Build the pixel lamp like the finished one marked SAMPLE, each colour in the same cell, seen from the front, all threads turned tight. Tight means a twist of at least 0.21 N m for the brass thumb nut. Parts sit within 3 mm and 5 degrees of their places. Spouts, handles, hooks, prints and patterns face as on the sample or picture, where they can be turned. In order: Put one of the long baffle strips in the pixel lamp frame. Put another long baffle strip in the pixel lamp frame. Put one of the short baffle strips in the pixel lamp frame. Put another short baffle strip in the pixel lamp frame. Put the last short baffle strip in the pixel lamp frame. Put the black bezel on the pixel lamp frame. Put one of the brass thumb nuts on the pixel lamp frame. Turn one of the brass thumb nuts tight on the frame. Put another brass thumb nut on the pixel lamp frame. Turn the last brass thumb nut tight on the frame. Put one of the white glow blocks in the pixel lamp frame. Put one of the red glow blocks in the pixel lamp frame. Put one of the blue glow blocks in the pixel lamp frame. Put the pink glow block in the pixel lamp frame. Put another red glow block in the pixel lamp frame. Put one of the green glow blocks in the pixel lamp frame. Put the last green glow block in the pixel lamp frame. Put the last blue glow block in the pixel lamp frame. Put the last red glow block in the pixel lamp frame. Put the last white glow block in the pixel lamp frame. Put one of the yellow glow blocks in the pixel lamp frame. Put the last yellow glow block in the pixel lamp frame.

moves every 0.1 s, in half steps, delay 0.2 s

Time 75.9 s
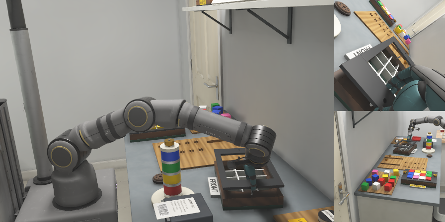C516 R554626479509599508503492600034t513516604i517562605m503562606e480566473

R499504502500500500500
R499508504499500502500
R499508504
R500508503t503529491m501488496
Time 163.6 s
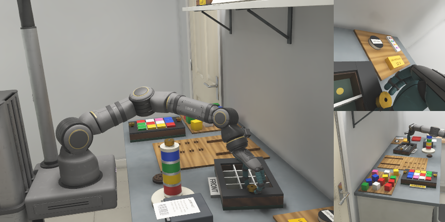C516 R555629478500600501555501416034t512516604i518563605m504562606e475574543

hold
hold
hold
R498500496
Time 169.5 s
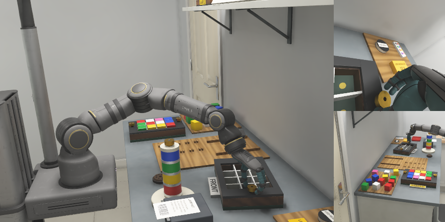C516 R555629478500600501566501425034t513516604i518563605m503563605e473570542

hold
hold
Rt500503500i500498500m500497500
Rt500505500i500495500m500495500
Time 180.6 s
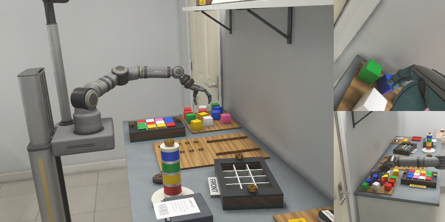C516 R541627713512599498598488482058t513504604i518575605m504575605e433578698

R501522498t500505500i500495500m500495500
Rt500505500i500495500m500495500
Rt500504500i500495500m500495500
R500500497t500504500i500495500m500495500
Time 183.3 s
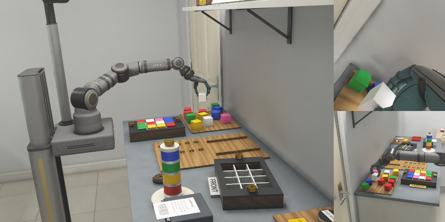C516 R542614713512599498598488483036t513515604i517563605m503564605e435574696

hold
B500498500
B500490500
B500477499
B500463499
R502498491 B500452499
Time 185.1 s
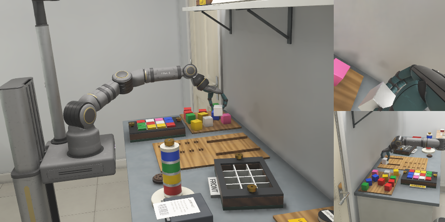C516 R554614643512599498598488481036t513515604i517563605m503564605e446574628

hold
hold
hold
hold
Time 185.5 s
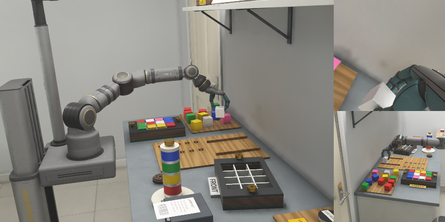C516 R555614639512599498598488481036t513515604i517563605m503564605e447574623

R501498478
R499498457500498500500
R499498420
R501498391500496500500
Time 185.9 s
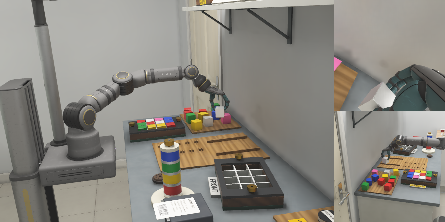C516 R555614638512599498598488481036t513515604i517563605m503564605e447574623

R501498364500496500500
R500498351500494500500e504442461
R500500346500494500500
R501500344500494500500
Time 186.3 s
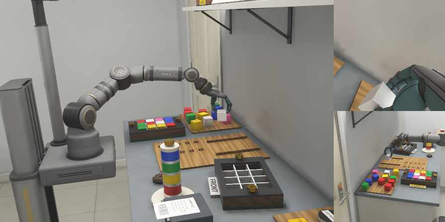C516 R555614622512599498598488483036t513515604i517563605m503564605e445566621

R501498344
R501498344500496500500
R501498344499494502500e529468417
R501498347500494500500e530478415
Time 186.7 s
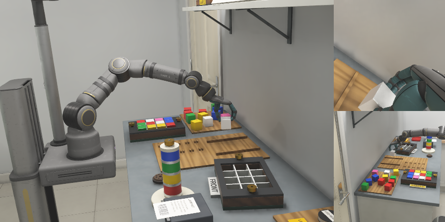C516 R555614594512599499598488487036t513515604i517563605m503564605e448556610

R501498347500494500500t500514497i500492499m500496499e532488417
R501498347500494500500e533496415
R501498344500494500500e534506413
R501500344500494500500e535518412
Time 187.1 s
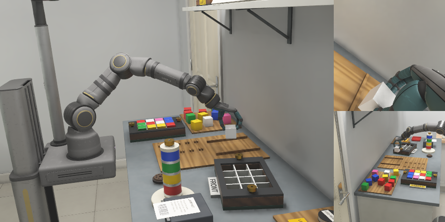C516 R555614567512599499599488490036t513515604i517563605m503564605e453551595

R501500344500494500500e535528409
R501498347498494499500e534538406
R500502356e530542405
R499508370500496500500e525550409
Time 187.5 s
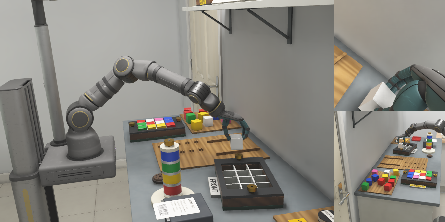C516 R555614539512599500599488494036t513515604i518564605m503564605e459554579

R500518406
R500526443
R502522477
R500510493500500497500
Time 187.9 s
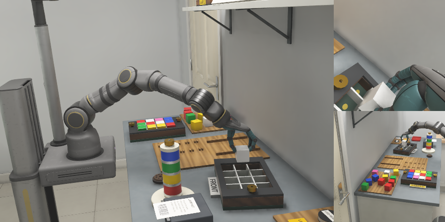C516 R555615516511599500599489496036t512515604i518564605m503564605e464562563

hold
hold
hold
hold
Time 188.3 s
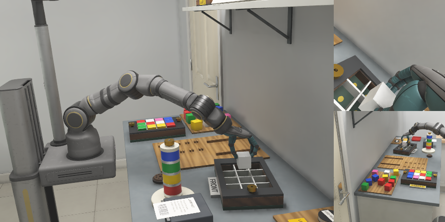C516 R556618513512599500599488497036t512515604i518564605m503564605e465564561

R500500500
hold
R500502503
hold
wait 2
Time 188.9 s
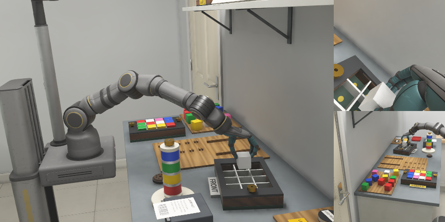C516 R556619513513599500599487497036t512515604i518564605m503564605e465564561

hold
R500506500500498503500
R500516500499498504500
R500528500
R502536501
R500542500
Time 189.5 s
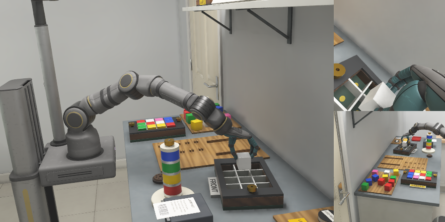C516 R556620513511599500599489498036t512515604i518564605m503564605e465565561

R500544500
R498542499
R500536500
R500524500
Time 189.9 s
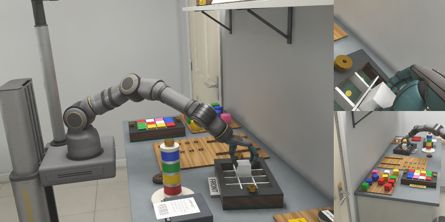C516 R556627513511599500599489498036t512515604i518564605m503564605e466567560

hold
hold
hold
R500500500
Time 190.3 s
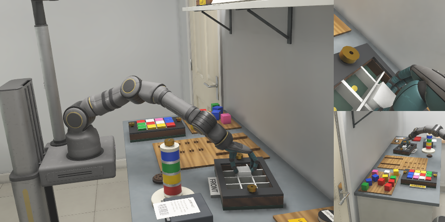C516 R556632513511599500599489498036t512515604i518564605m503564605e467569560

Rt501510498i500493499m500496499
Rt500503500i500498500m500499500
R500498500t500499500i500501500m500501500
R500496500t500499500i500502500m500502500
R500494500t500499500i500502500m500502500
R499480502t500498500i500503500m500503500
R497464508t500494500i500505500m500505500
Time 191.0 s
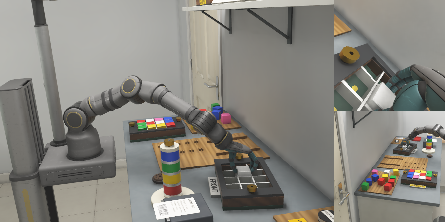C516 R556632513511599500599489498040t512513604i518566605m503566605e467568560

R485446534500498500500t500489500i500510500m500511500
R470442565t500491500m500509500e474432558
R454454600501496498500e456412580
R441476623501494498500e441410583
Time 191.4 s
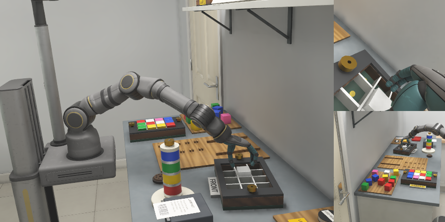C516 R554625516511599500599489498055t512506605i518573606m503573605e465565561

R433494637500494497500e428412574
R433500642501494498500e419420562
R433500642501494498500e414430549
R433500642501494498500
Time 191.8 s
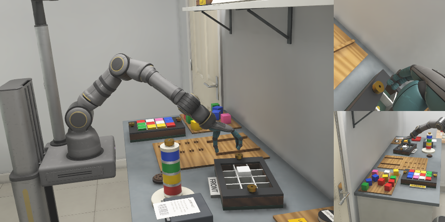C516 R544621538513599500599487501061t512502604i518576605m503577605e456549575

R433500642500494497500
R433500642500494497500
R438500641501492498500
R442502639
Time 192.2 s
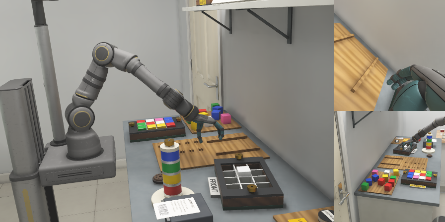C516 R533621563515599500599485504062t512502604i518576605m503577605e440537582

R455502628501494498500
R464500613501496498500
R471502603501494498500e475498531
R474502610e474504558
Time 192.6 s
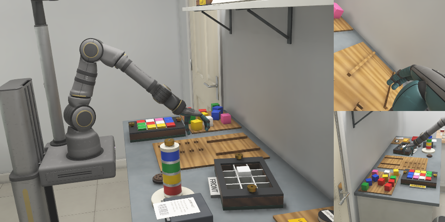C516 R523620587517599501598483508062t512502604i518576605m503577605e428532582

R477502622500494497500e474510573
R481498637500494497500e479512566
R486498647501494496500e488516556
R492498653501494496500e502518551
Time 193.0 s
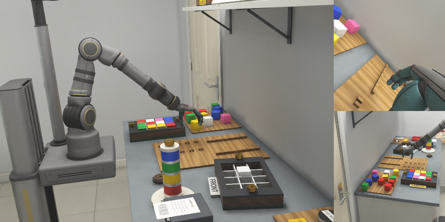C516 R518621607518598502598482510062t512502604i518576605m503577605e423532590

R499498653501494496500e512522551
R503498654501494496500e519528551
R506498654501492498500e524536555
R506498654501492498500
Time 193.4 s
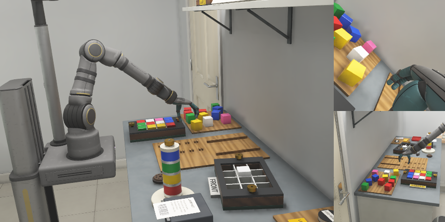C516 R517620634520598502597480514062t512502604i518576605m503577605e423535600

R507498652502492497500
R508498655
R509500653502494497500
R506504646502494497500
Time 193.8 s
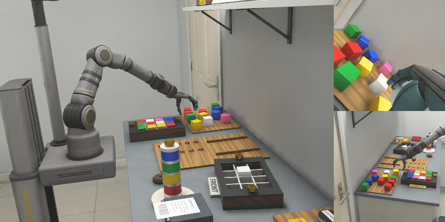C516 R518620662521598504596479518062t512502604i518576605m503577605e428542609

R506512634501494496500
R505524598
R504536558502496497500
R505532521
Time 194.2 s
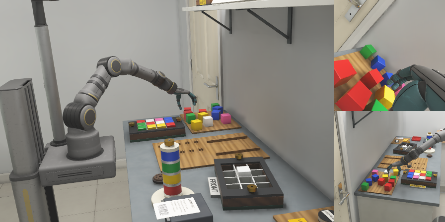C516 R519622688522597504595477521062t512502604i518576605m503577605e435555620

hold
hold
R501498498
hold
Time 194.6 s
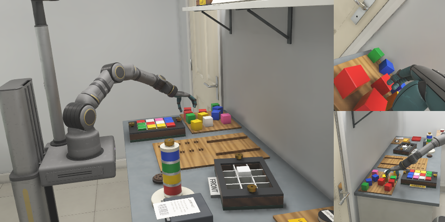C516 R519627693523597506595476522062t512502604i518576605m503577605e437563624

Rt500502500i500499500m500499500
R503510500t500505500i500495500m500495500
R506524499t500505500
R506534499t500505500i500495500m500495500
R504536498t500505500i500495500m500495500
R501524498t500505500i500495500m500495500
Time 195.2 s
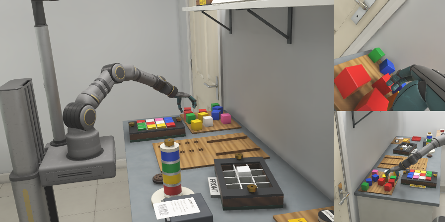C516 R520628693523597506595476522055t512506604i518572605m503573605e437564625

R500514497t500504500i500495500m500495500
Rt500504500i500495500m500495500
Rt500504500i500495500m500495500
Rt500504500i500495500m500495500
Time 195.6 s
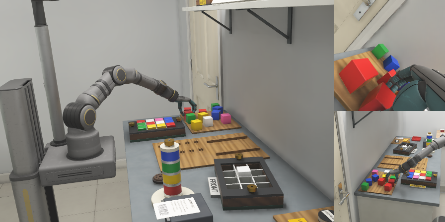C516 R520634693523597506595476522044t513511604i518567605m503568605e438566626

Rt500501500i500499500m500499500
Rt501506499i500497499m500499499
Rt501512499i500494499m500498499
Rt501514498i500491498m500496499
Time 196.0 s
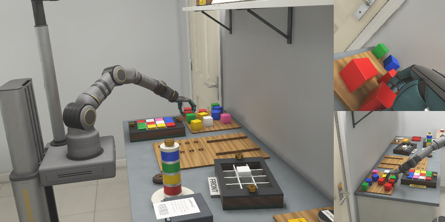C516 R520634693523597506595476522040t512512605i518564606m503564605e438566626

hold
Rt501514498i500490498m500494499
hold
hold
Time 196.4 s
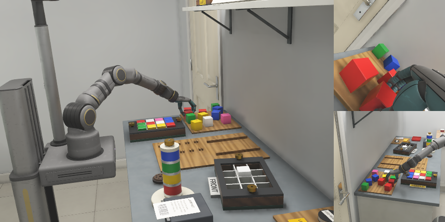C516 R520634693523597506595476522037t513514604i518563605m503564605e438566626

hold
hold
R501498498
R501498496
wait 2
R501498498
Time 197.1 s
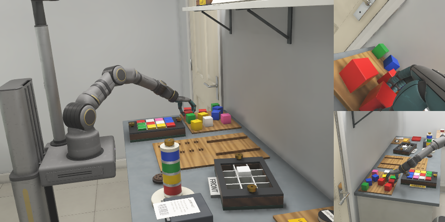C516 R520634693523597506595476522037t513513605i518563605m503563605e438566626

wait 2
R501488498
R501476498e493492500
R500448497
R501424496
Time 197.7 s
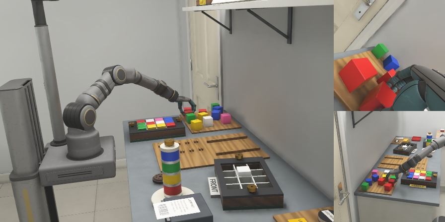C516 R520633693523597506595476522037t513513605i518563605m503563605e438566626

R508408469500494497500
R519410430501486496500
R532432389503478492500
R538458364503474492500
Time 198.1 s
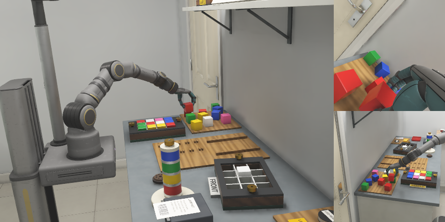C516 R521620691524597506594475524037t513513605i518563605m503563605e437560623

R539482352504472491500
R540490348504472491500
R540492348504470491500
R543492348504470491500e525468402
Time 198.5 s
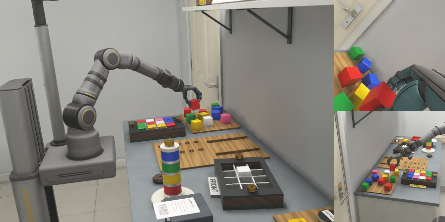C516 R528613667528595512587469538037t513513605i518563605m503563605e435545608

R542492349506472492500
R543490348506476492500
R540492351504482495500
R542496349502486497500
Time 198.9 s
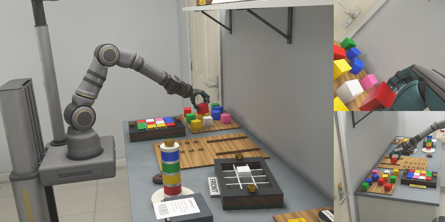C516 R535611641531593520577463551037t513513605i518563605m503563605e438539593

R542498349503494500500
R544500349503500500500
R543500350500508500500t500515497i499491499
R542502352499516502500
